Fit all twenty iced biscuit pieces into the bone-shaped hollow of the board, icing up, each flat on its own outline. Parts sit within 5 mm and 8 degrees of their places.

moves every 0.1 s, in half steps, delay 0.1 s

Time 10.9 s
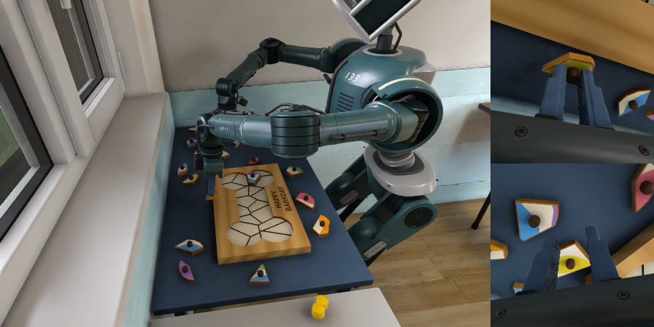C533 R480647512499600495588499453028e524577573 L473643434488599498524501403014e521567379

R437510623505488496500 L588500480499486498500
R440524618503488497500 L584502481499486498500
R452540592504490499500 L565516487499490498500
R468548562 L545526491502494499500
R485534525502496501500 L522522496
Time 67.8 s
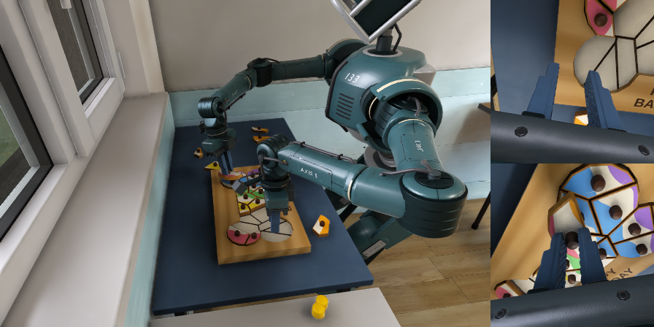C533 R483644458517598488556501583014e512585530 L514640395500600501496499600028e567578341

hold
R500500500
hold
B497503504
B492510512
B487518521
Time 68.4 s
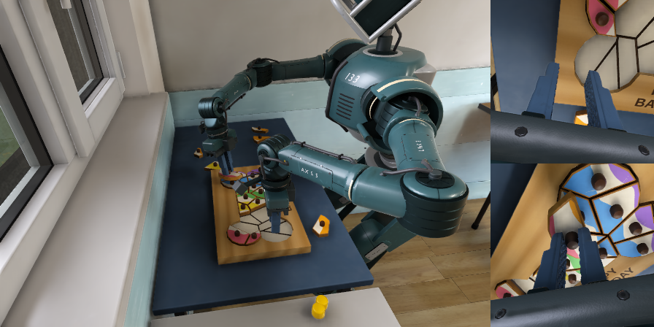C533 R484644457517598487556501583014e512585529 L515640394500600500495500600028e568578341

B482525528
B479529533
B476532537
B475533539
B475533539
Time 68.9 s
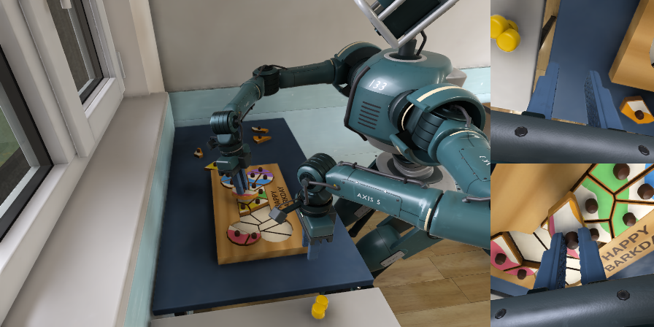C533 R497644429519598489546501589014e516585507 L535640371500600501484499599028e591578326

B477531537
L499500502 B479529534
B483524528
B487518521
B492510512
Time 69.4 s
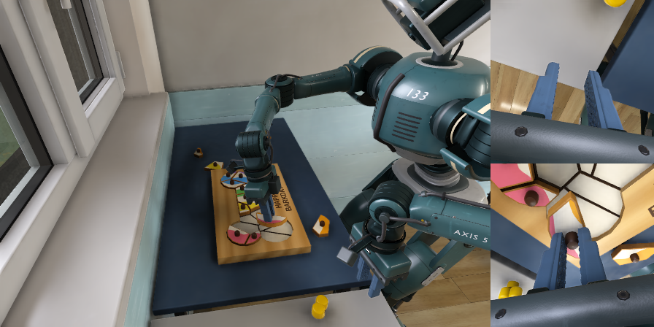C533 R516644401519598492535501594014e525585478 L561640348499600501471499596028e625578309

hold
hold
hold
hold
hold
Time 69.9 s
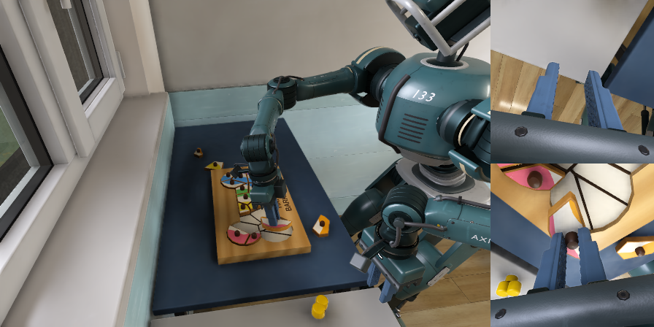C533 R517644400520598492534501594014e526585477 L562640347500600501471499596028e627578308

R499528502
R497552505500498500500
R499554504
R500536500
R500524500
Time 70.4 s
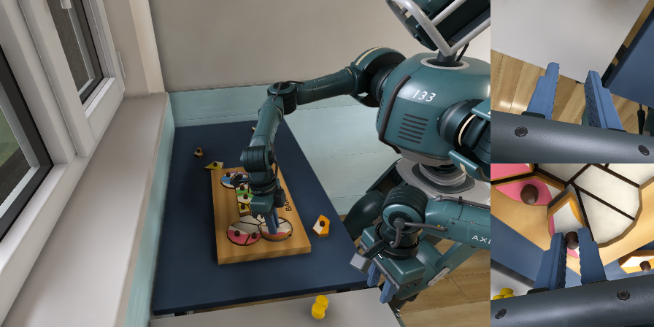C533 R516653400520598492533501594014e526589477 L562640347500600501471499596028e627578308

R500514500500500500508
R500506500
R500504500
hold
hold
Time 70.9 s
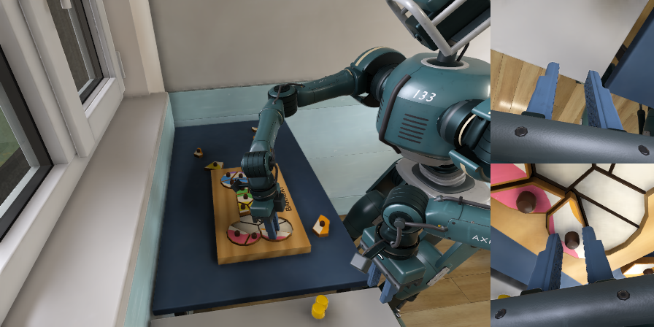C533 R516656400520598492533501594022e527591476 L562640347500600501471499596028e627578308

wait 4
R498502501
hold
hold
hold
R500478500
R499458504500500500506
R498452521
R500466548501502502500
R499480586501504504500
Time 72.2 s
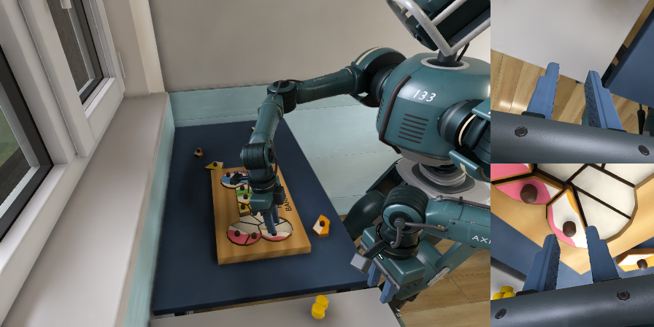C533 R516649402520598492533501594028e526588479 L562640347500600501471499596028e627578308

R498492618501506504500
R497500635503506503500
R498502639503504503500
R498502639503504503500
R498502639503504503500
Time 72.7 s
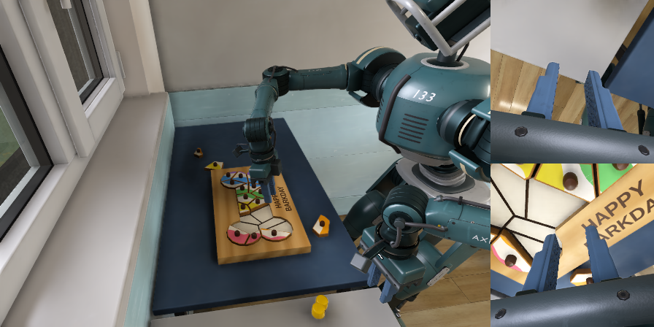C533 R515647434515599493538501593028e526585515 L562640347500600501471499596028e627578308

R498502639503506503500e543488621
R498502639503506503500e555490619
R498500640503506503500e562488611
R500502638503504503500
R499502636504504505500
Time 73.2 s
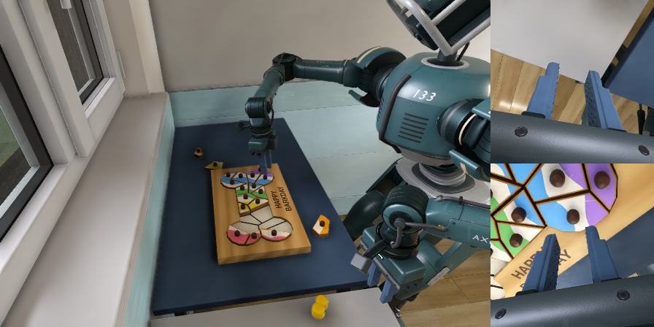C533 R515647467512599493542501591028e536583540 L562640347499600501471499596028e627578308

R499500636504506505500
R498500639503506503500
R498500639503506503500
R499502634503504503500
R497502637503506503500
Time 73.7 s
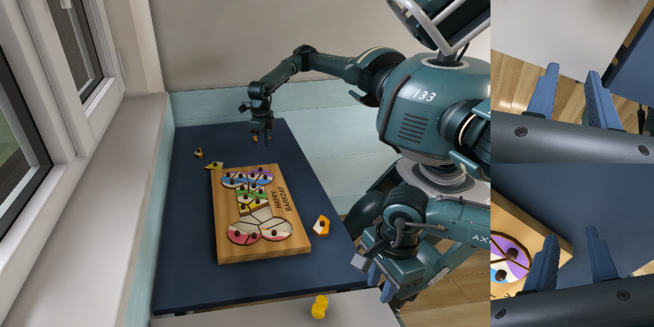C533 R514647502507600495546501589028e559582562 L562640347500600501471499596028e627578308

R497500637503506503500
R499500636504506505500
R499500634504506505500
R499504636503506503500
R498514632503504503500
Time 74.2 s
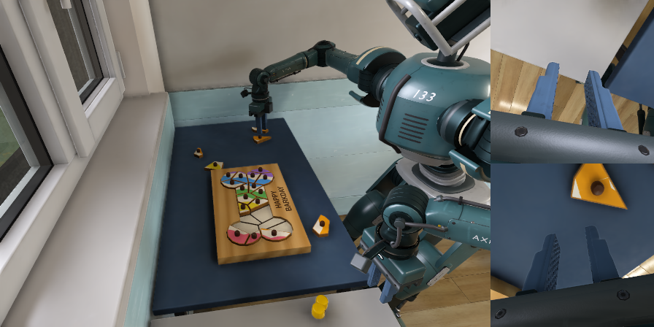C533 R513647542502600497551501586028e582581572 L562640347500600501471499596028e627578308

R498528626503504503500e531502507
R498540599503504503500e514504504
R499546565e502504501
R499532532501502502500e498500501
Re498500501
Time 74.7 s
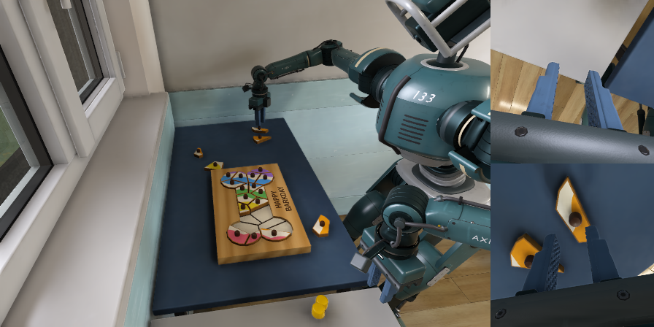C533 R513656567500600499554501584028e585581573 L562640347500600501471499596028e627579308

hold
hold
hold
R496510499502498501500
R491522498
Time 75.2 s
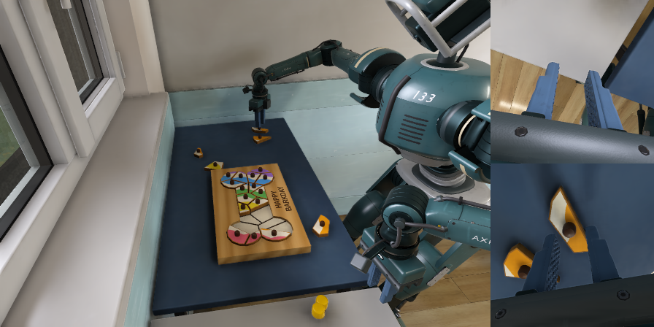C533 R513656567500600499554501584028e585581573 L562640347500600501471499596028e627579308

R493524498500498500500
R498518499500498500483
R500510500
R500506500500500500500
hold
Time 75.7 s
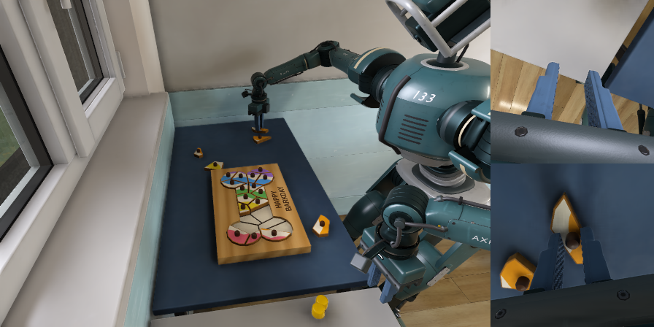C533 R512661567499600500552501585015e583582572 L562640347500600501471499596028e627579308

hold
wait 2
R500468500
R499434496500502500500
R499424477500510500500
R500440452500520500500
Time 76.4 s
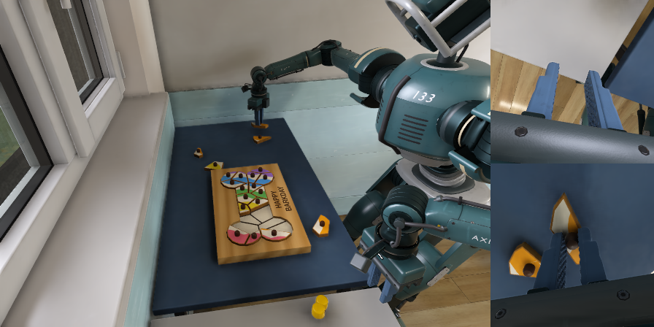C533 R511652566499600500554501584014e585581573 L562640347500600501471499596028e627579308

R502458416500536500500
R501470385499552498500
R501482364499560498500
R502494360499562498500
R503500363500560500500e438504481
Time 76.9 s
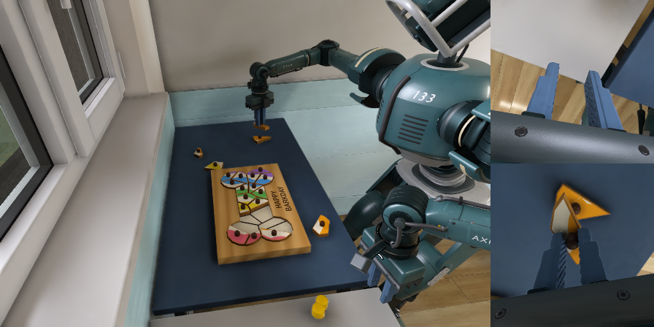C533 R512644537500600500585500553014e579581571 L562640347500600501471499596028e627579308

R502502361500562500500
R501500364500562500500
R501500364499560498500
R500500362499562498500
R501500364500562500500
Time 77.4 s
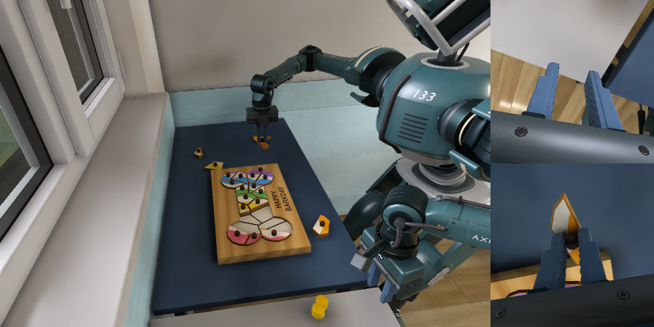C533 R513644504501600500600499507014e562584564 L562640347500600501471499596028e627578308

R502500361500562500500e404476422
R502500361500562500500e406464411
R498498363501562502500
R502502361498562501500
R501500364498562501500
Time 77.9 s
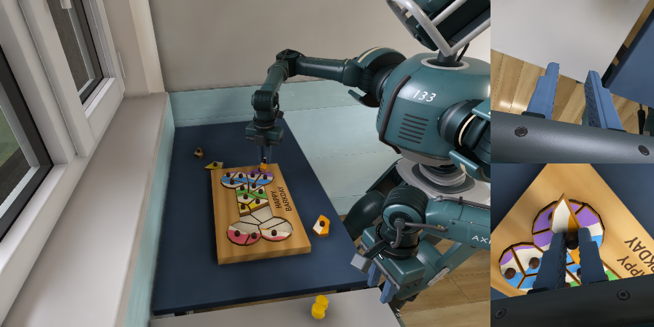C533 R513644468501600500589499454014e538581542 L562640347500600501471499596028e627578308

R502498361498562501500
R502498361500560500500
R503500363500560500500
R503500363500560500500
R501502372498558501500
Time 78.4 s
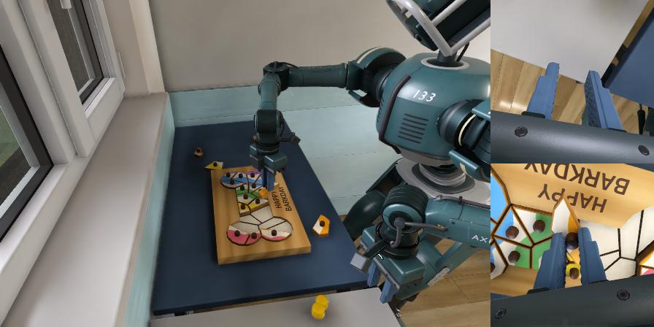C533 R514644433502600500552499415014e525583511 L562640347500600500471499596028e627578308

R502514401499544502500
R501528435499530502500
R499524469
hold
R498500501500500500500
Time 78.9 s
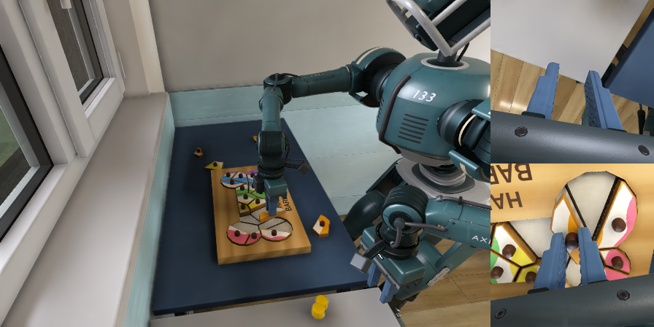C533 R515648414501600499526499403014e524587489 L562640347500600501471499596028e627578308

hold
hold
R500512500498500501500
R500526500e500504500
R500534500e501512498
R500530500e501512498
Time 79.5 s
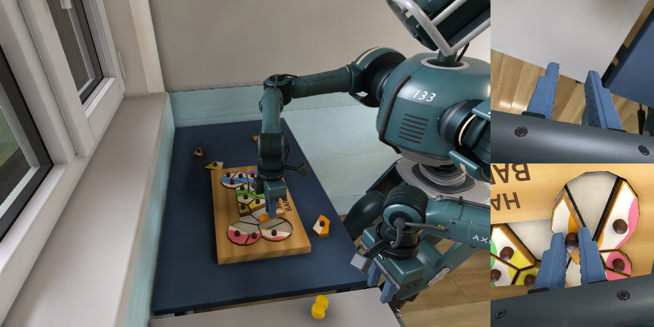C533 R515651414501600499526499403014e524587489 L562640347500600501471499596028e627578308

R500522500
R498514501500500500508
R498506501
R500504500
hold
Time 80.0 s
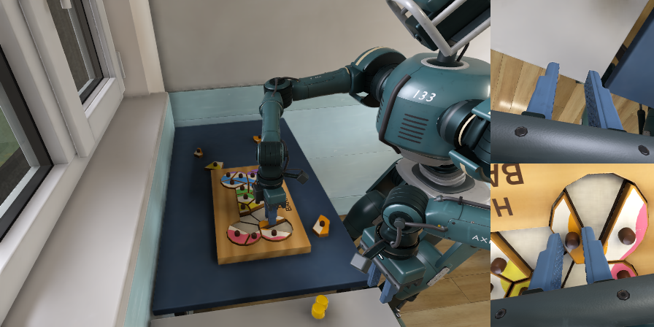C533 R515656414501600499526498403022e524589488 L562640347500600501471499596028e627578308

hold
hold
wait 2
R500476500
R497456505500498500506
R487452521499488498500
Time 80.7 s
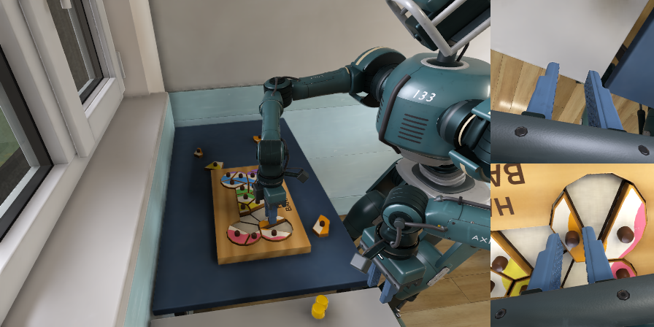C533 R515653414501600499526498403022e524589488 L562640347500600501471499596028e627578308

R477466540501472498500
R455482574503450497500
R441494601503432495500
R430500615504424493500
R427500620505420494500
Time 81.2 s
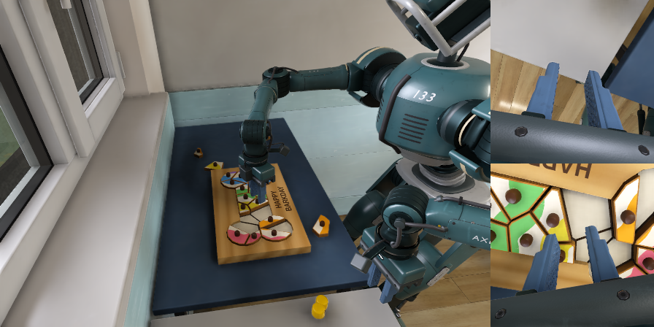C533 R504647431504600501561499421028e524585500 L562640347500600501471499596028e627578308

R429500617505420496500
R428500622506418498500
R427498620506418498500
R428500616506420500500
R427500618508420500500
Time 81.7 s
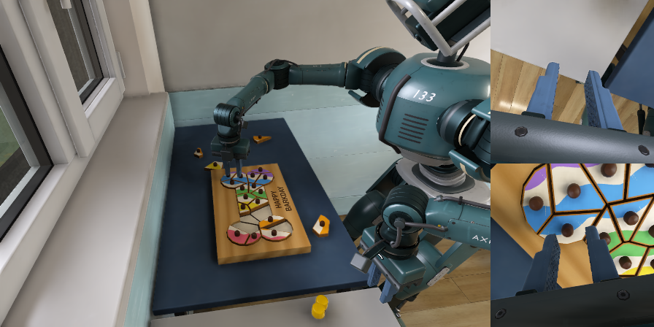C533 R485647462502600508598499480028e526583517 L562640347500600501471499596028e627578308

R429500617508420500500
R427500620507418502500
R429500617506418505500
R427500618506418505500
R427502618506418505500
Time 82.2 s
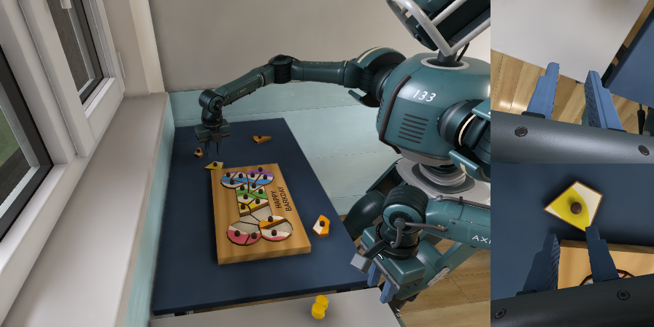C533 R466647492492599513587501549028e530583529 L562640347500600501471499596028e627578308

R428514616506420505500
R434528607504426507500
R449542582504442505500
R465548557501460504500
R482534524501478502500
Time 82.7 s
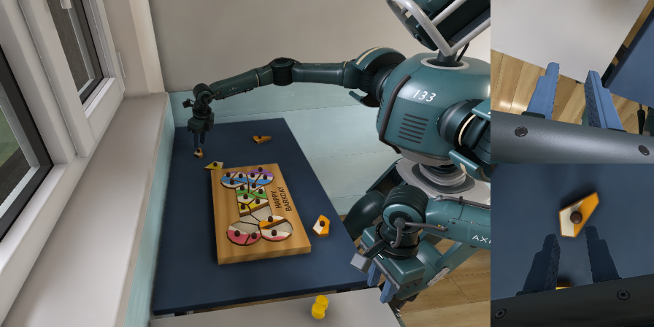C533 R449655520481598508541501591028e532588532 L562640347500600501471499596028e627578308

hold
hold
hold
R498512501
R496522501
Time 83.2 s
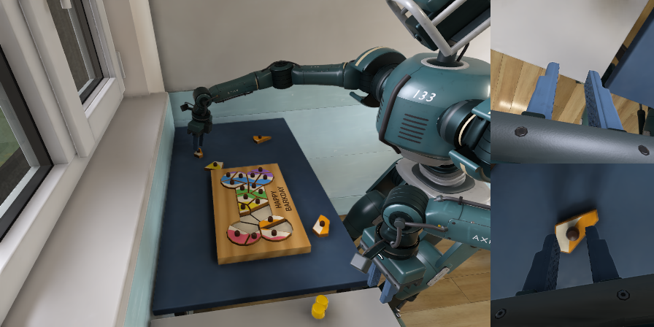C533 R449656521480598507538501593028e532588532 L562640347500600501471499596028e627578308

R498524499
R498516501501500502483
R500510500
R500506500
hold
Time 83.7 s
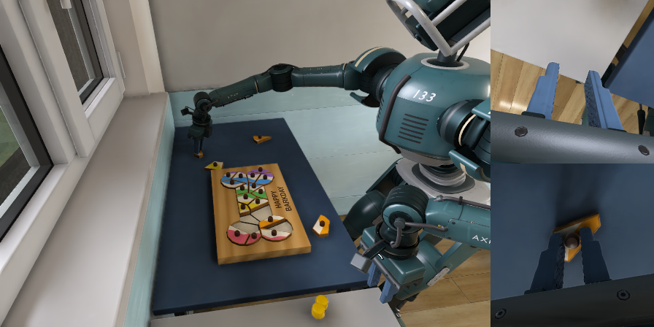C533 R448661521479598507538501593015e532591530 L562640347500600501471499596028e627578308

hold
R500502500
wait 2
R500468500 L497502511
R501436498 L495506525500502500500
R509424483500510500500 L492510544500504500500
R521440460499524498500e500460508 L492514557500504500500
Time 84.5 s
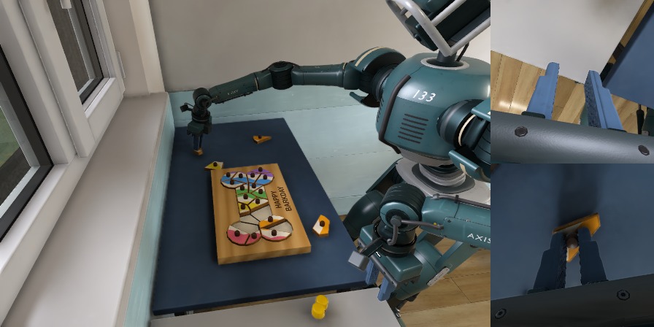C533 R448655520479598508538501593014e532588532 L562641349500600501471499596028e625578308

R535456429499544498500e498464501 L489514566500504500500
R547468405499560498500e490474486 L489514566500504500500
R555484390501566498500 L489516566500506500500
R556492387502568499500 L489514566500506500500
R556500387500570500500 L487512569
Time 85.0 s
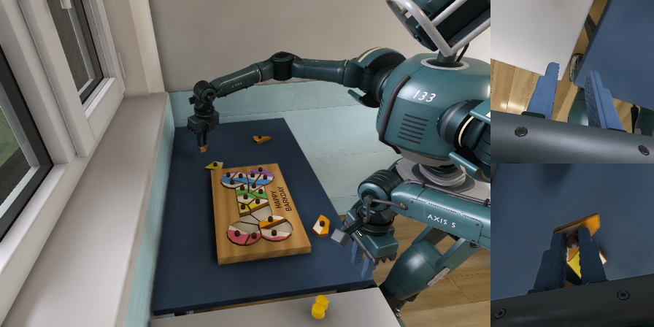C533 R458644501485598515571500571014e531580530 L559644365500600500475500597028e610578311

R556500387500572500500 L487508569501504502500e431496527
R557500385499572498500 L489504568501506502500
R557500385500570500500 L489500566500506500500
R556500387498570501500 L489500566500504500500
R556500387498570501500 L487500567500504500500
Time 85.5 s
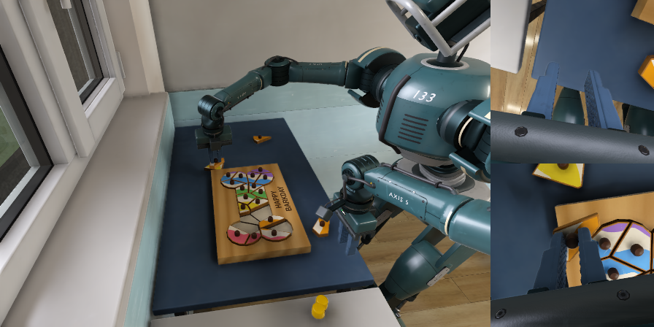C533 R473644472497598521599500516014e526580515 L556646383500600500480500598028e592577318

R558500387500570500500 L489500568500506500500
R558500387500570500500 L489500566
R556500387500570500500 L489500566501504502500e445498548
R556500387500570500500 L489504566501504502500e448498549
R555500390500568500500 L489524566500506500500e449514553
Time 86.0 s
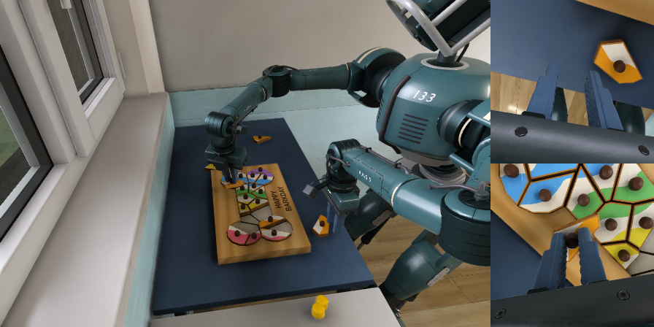C533 R488644442510598519589500455014e523583495 L553646401500600500483500599028e575578330

R554504394500564500500 L488546564502506499500e452528556
R538518420500550500500 L491550547
R527526444498534501500 L493534531
R511522476498518501500 L498516515
R504510493
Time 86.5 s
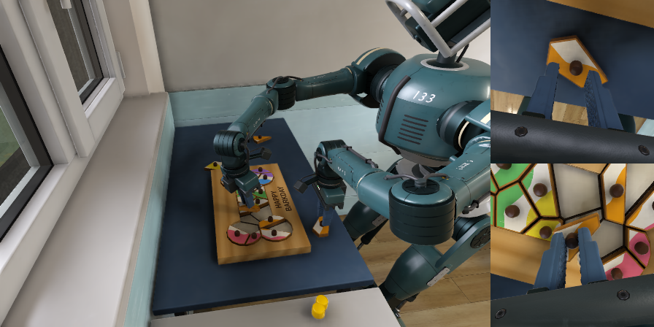C533 R500647418518598511556499417014e526587478 L551655415500600500487500599028e565583343

R500500500500500500500 L500500500
hold
hold
R498500501
hold
L498498501
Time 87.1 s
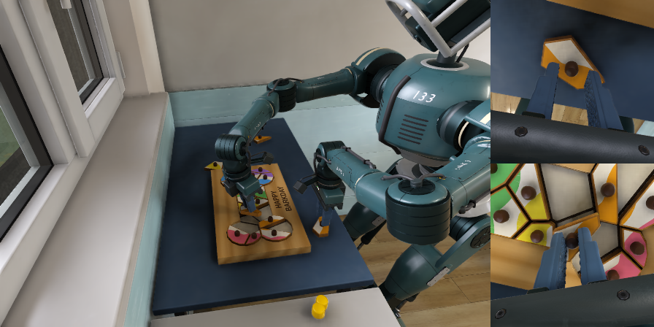C533 R500648418519598511555499417014e526587478 L551656415500600501487499599028e565583342

hold
hold
hold
R501514502 L501512498
R501528502 L503522497498500501500
R501534502502502499500 L502524499
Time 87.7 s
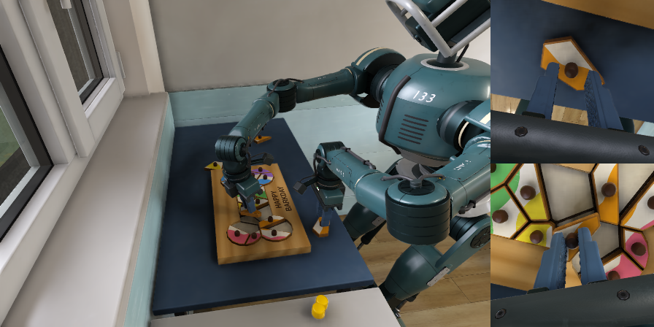C533 R500650418518598511556499417014e526588478 L551657415500600500487499599028e565584343

R500530500 L500518500500500500483
R500522500500500500500 L500512500500500500500
R500514500498500501510
R500506500500500500508
R500504500
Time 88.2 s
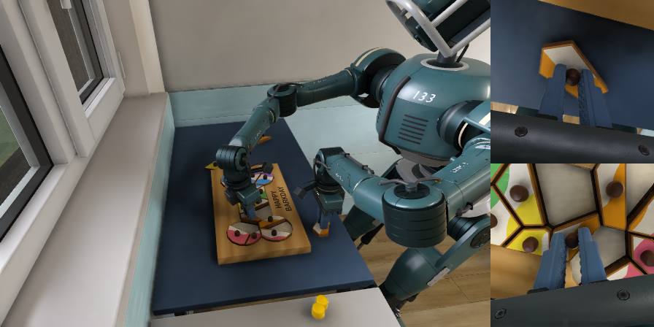C533 R500656419519598511555499416023e527591477 L551660415499600500487500599014e565586343

hold
hold
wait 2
R500478500 L500466500
R499456504500500500506 L498434499500498500500
R492450521499496502500 L485426498500488500500
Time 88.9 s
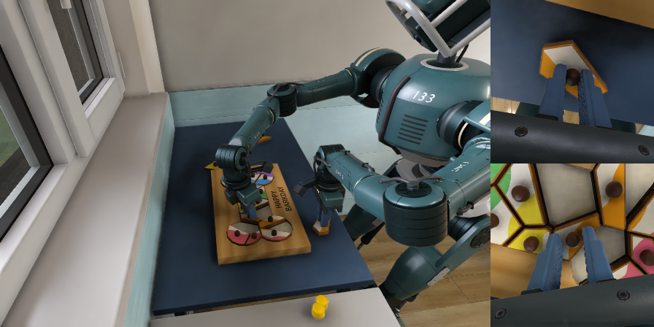C533 R500653418519597512555500416023e527591477 L551656415499600500487500599014e565585343

R480464546497492503500 L468440499500474500500
R464484582495488506500 L443456498500454500500
R454494610494484508500 L422468496500436500500e491484513
R448502626494480508500 L411484495500426500500e486490523
R447502629492478509500 L408494494500424500500e485494525
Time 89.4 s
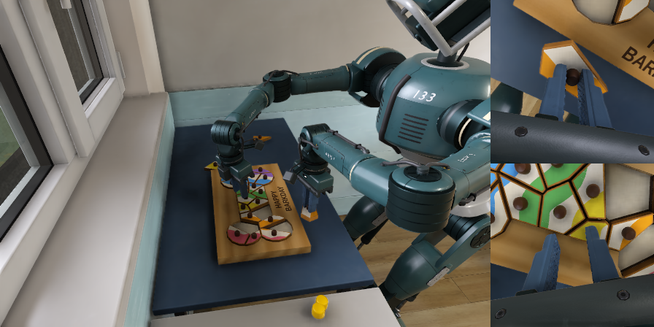C533 R492647437513599510563500423028e524585493 L538643414500600500451500587014e564578343

R449504628492478507500 L410502494500424500500
R449498628492480507500 L408498492501426502500
R449500628493480506500 L408500494500426500500
R448504626492480509500 L408500494500426500500
R448516626492480507500 L411502495501426502500
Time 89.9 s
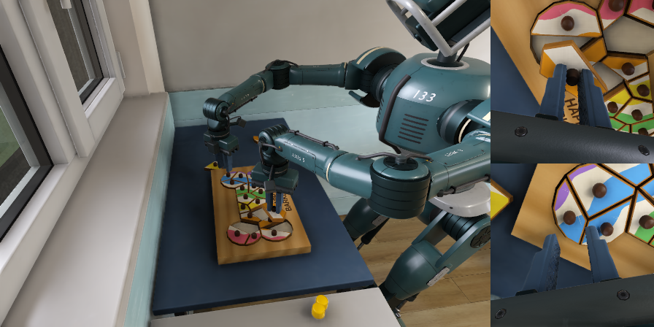C533 R479647470505600504577499436028e527585520 L514643412501600500407500537014e560578351

R451530621492480507500 L415506494499428502500e480504552
R462544591495484506500 L434518495499446502500
R475548562497490503500 L453526497501464502500
R488532529 L479522498501482502500
hold
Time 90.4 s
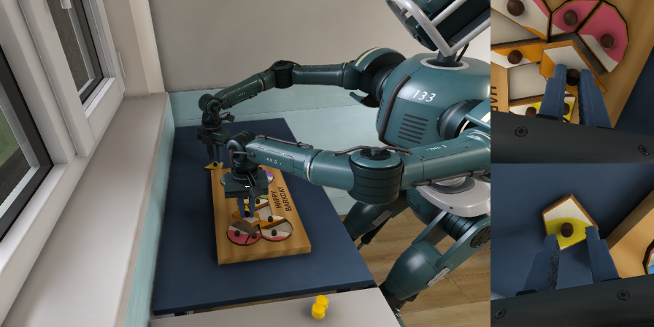C533 R469656494500600499585499447028e533588533 L497647411500600501401500489014e555581363

R500500500501500502500 L500500500
hold
hold
R498510499 L498514501
R497520497500498500500 L498526501499500498500
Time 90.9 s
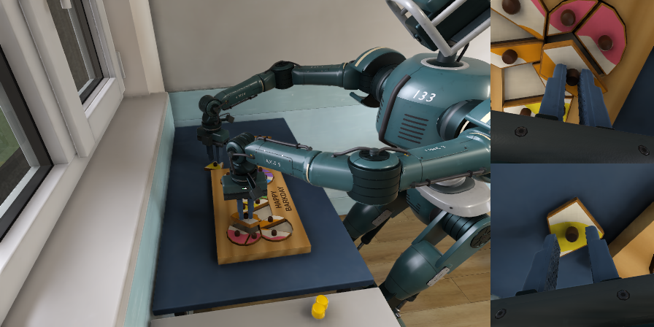C533 R468657495499600499585500447028e533589533 L496647411499600501401499488014e555582364

R498524499 L501534502
R500518500500500500483 L501530502
R500510500 L500522500
L499514498500500500508
R500502500 L500508500
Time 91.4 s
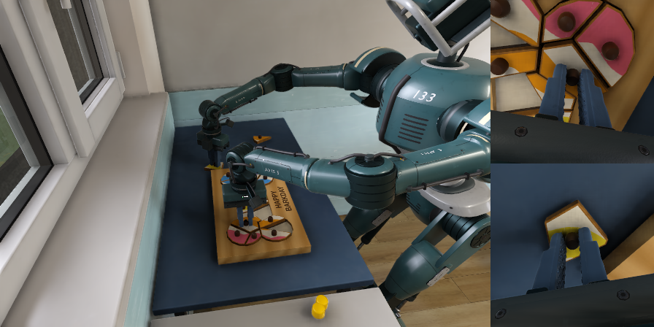C533 R468661495499600499585500447015e533591532 L496654411500600500401500488015e555586365

hold
hold
hold
R500468500 L500478500
R501436498500502500500 L503458497500500500540
R509424483500514500500 L516454485500500500540
